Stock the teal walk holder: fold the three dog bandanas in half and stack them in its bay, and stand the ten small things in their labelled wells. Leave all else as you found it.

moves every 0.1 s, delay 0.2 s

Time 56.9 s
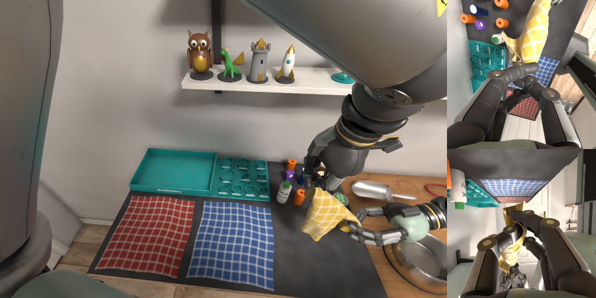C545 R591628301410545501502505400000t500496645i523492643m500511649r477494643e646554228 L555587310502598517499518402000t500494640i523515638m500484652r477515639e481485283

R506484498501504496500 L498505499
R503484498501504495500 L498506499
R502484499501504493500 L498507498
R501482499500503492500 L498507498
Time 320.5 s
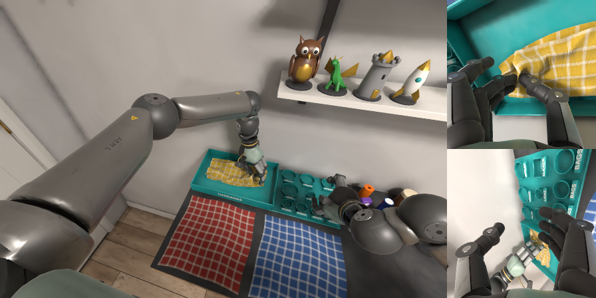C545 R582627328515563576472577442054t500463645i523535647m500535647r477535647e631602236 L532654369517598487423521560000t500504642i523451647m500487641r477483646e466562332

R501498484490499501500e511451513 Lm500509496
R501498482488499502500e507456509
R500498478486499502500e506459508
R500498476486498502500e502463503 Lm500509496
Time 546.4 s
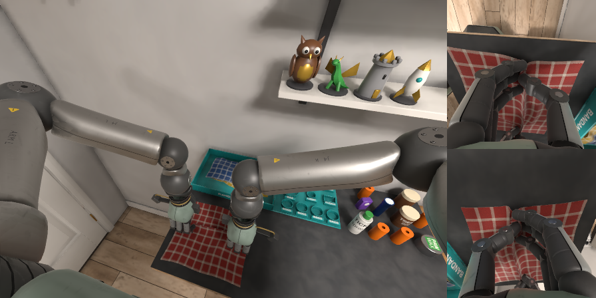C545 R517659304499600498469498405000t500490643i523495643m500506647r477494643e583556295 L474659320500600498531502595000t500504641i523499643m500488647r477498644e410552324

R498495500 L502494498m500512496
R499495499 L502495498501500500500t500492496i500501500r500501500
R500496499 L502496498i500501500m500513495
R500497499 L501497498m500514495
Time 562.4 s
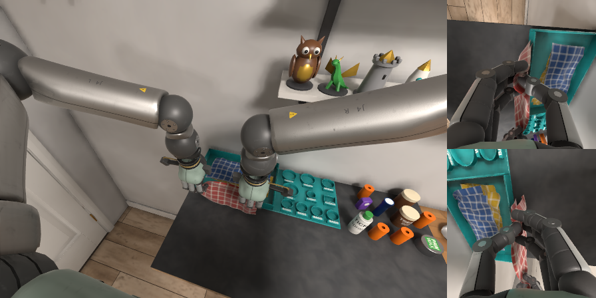C545 R526632328507598521470522407000t500491643i523494643m500507648r477494643e582527290 L484633341507598521530478593000t500504642i523500643m500488648r477500644e413534322

R506504515503500500500t500512494r500499499 L506504515503500499500
R507504516503500499500e498501501 L507503516503500499500
R508503516504500499500 L507503516503500499500
R506502516504500499500 L506503515504500499500
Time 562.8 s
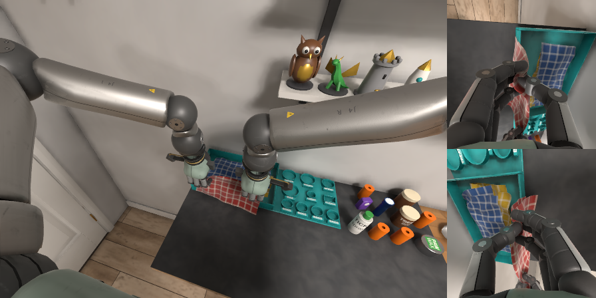C545 R529635335508597525471526408000t500492643i523494643m500507648r477493643e581529291 L487635349508597525529474592000t500504642i523500643m500488648r477500644e416535323

R506503516503500499500 L506502515504500499500
R505502514503500499500 L506501515503500499500
R505501512503500500500 L506500513503500499500
R505500509502500500500 L505500509
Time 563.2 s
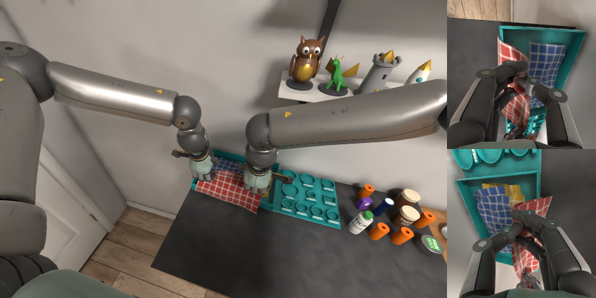C545 R532637344510595530471531409000t500492643i523494643m500507648r477493643e580530291 L490637358510595530529469590000t500504642i523500643m500488648r477500644e418537325

R504500506 L503500505
R502499502501500500500 L501499502501500500500
hold
R500499498
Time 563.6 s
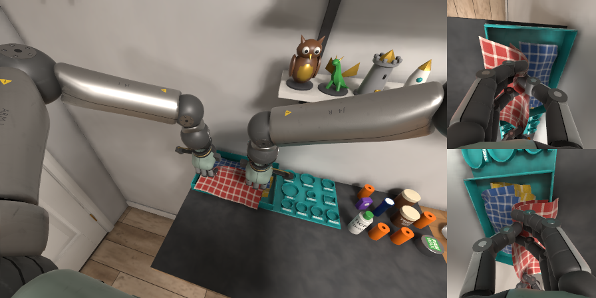C545 R534637349511594532471534410000t500492643i523494643m500507648r477493643e580531292 L491638363510594532528466590000t500504642i523500643m500488648r477500644e419538326

hold
L501499499
hold
hold
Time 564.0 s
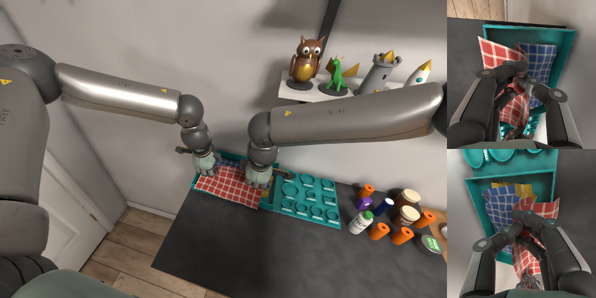C545 R534637349511594533471534411000t500492643i523494643m500507648r477493643e580531292 L491638363511594533529465589000t500504642i523500643m500488648r477500644e419538326

hold
hold
hold
hold
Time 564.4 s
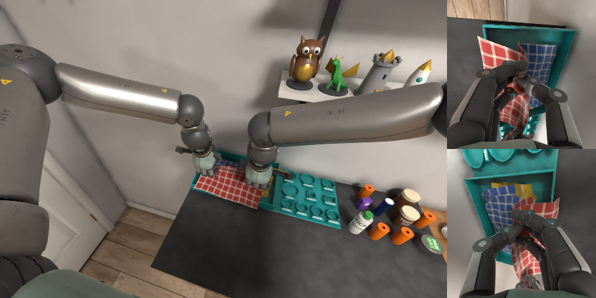C545 R534637349511594533471534411000t500492643i523494643m500507648r477493643e580531292 L491638363510594533528465589000t500504642i523500643m500488648r477500644e419538326

hold
R502499501 L501499501
R502499503 L502499503
R503500506501500499500 L504500506501500499500
R504501508502500499500 L504500509502500499500
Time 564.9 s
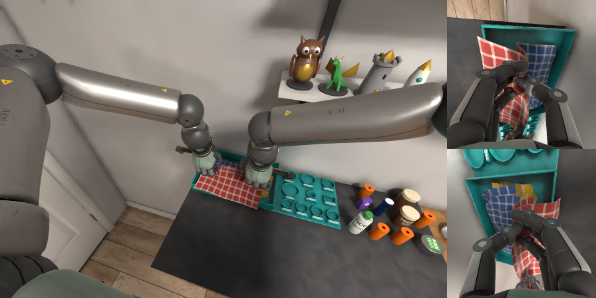C545 R534637350511594533471534411000t500492643i523494643m500507648r477493643e580531292 L492638364510594533529465589000t500504642i523500643m500488648r477500644e419538326

R504501510502500500500 L504501511502500499500
R505501512502500500500 L506501512502500499500
R506502512502500499500 L506502513502500500500e508500503
R506503512503500499500 L505502513503500500500
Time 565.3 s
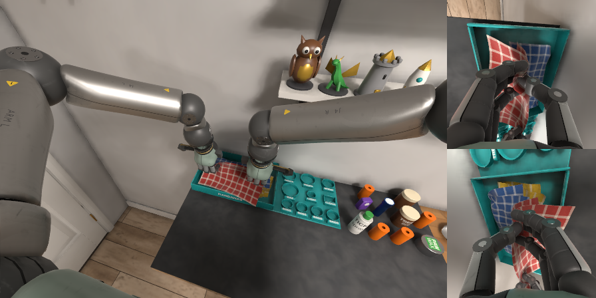C545 R535638354511593535471537411000t500492643i523494643m500507648r477493643e579532292 L493638368512593535528463589000t500504642i523500643m500488648r477500644e420539326

R505503512 L505503512
R504504512502500500500 L505504512502500499500
R504505512502500500500 L505505512
R505506512502500499500 L504505512502500499500
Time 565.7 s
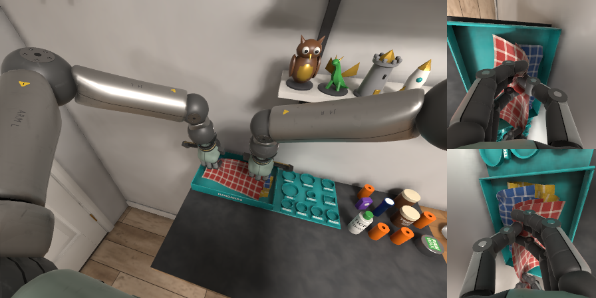C545 R538640360512592537472539412000t500492643i523494643m500507648r477493643e578534293 L495640374512592537528461588000t500504642i523500643m500488648r477500644e424539327

R505506511502500499500 L504506511502500500500
R504507511 L505507511502500500500
R504507511501500500500 L505507510
R505507511501500500500e500516503 L504507510
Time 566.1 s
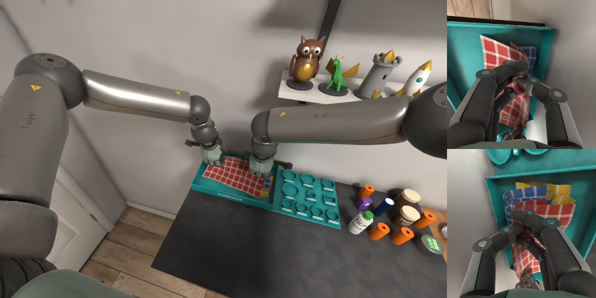C545 R539643366513591540472542413000t500492643i523494643m500507648r477493643e577538294 L497643380513591540528458587000t500504642i523500643m500488648r477500644e426542329

R505508510e501518503 L505507510501500499500
R505509510502500500500 L505508510
R503508508 L504508509501501500500
R503507507 L503506507
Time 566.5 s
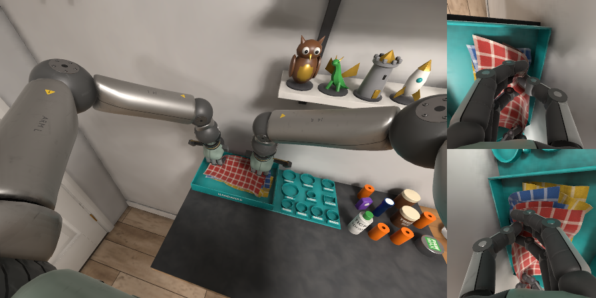C545 R541647371513591540472543414000t500492643i523494643m500507648r477493643e576544295 L499647385514590541527457586000t500503642i523500643m500488648r477500644e429545330

R502505505 L502505505501500500500
R502503503e497510502 L502503503
Re500508501
L501499499
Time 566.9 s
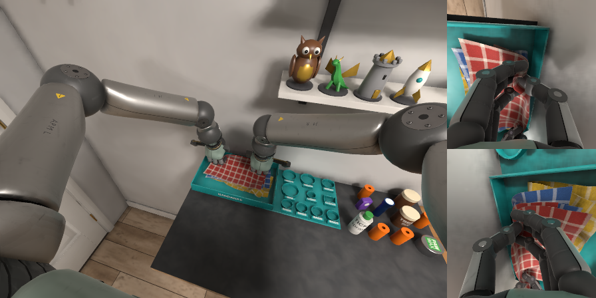C545 R542650375513590541473544414000t500492643i523494643m500507648r477493643e575547296 L500650389514590541528457586000t500503642i523500643m500488648r477500644e432547331

hold
hold
hold
hold
hold
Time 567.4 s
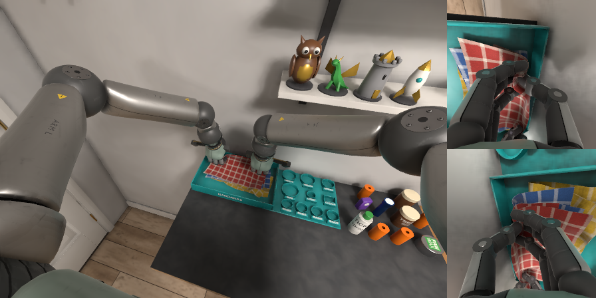C545 R542650375513590542473544414000t500492643i523494643m500507648r477493643e575548296 L500650389514590541528456586000t500503642i523500643m500488648r477500644e432548331

R500496497 L500496497
R500492495 L499492496
R500488494501500500500 L498488494501500500500
R499485492 L498485492
R498483490501500499500 L497483490501500500500
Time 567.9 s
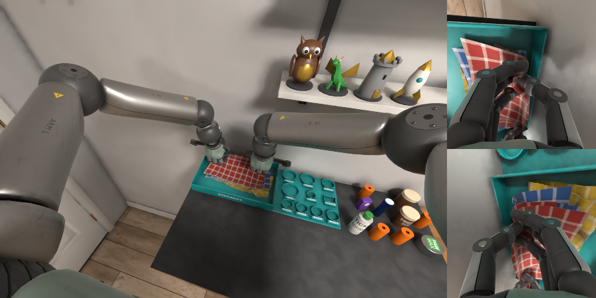C545 R542648374513590542473544414000t500492643i523494643m500507648r477493643e576547295 L499648388514590542528456586000t500503642i523500643m500488648r477500644e431547330

R497481488 L497481488e495489497
R497480487 L497481487e497487497
R498480487499500501500 L496480487499499501500
R497481486498500501500 L496481487498499501500
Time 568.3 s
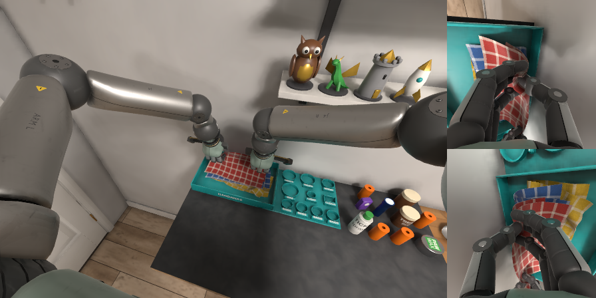C545 R541641370514589543473545415000t500492643i523494643m500507648r477493643e578542294 L498641384514589543528455585000t500503642i523500643m500488648r477500644e427543329

R496483486498500501500 L497482486498500500500
R496483486498500500500 L496483485498500501500
R496484484497500500500 L495484484497500501500
R496484482496500501500 L495483483497500501500
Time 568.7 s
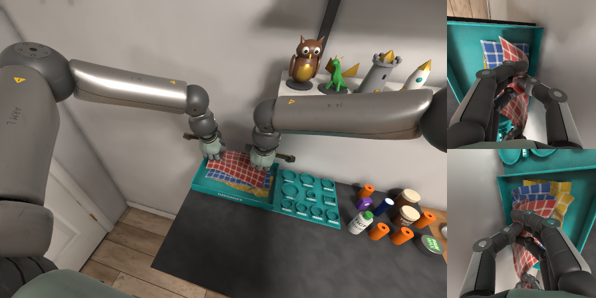C545 R539634365513590541472543414000t500492643i523494643m500507648r477493643e580536293 L497634380513590541527457586000t500503642i523500643m500488648r477500644e424537327

R495484482497500502500 L495484483497500501500
R496486481497500501500 L496486481496500501500
R495487481496500501500 L495487481496500502500
R495491480496500501500 L494491481497500502500
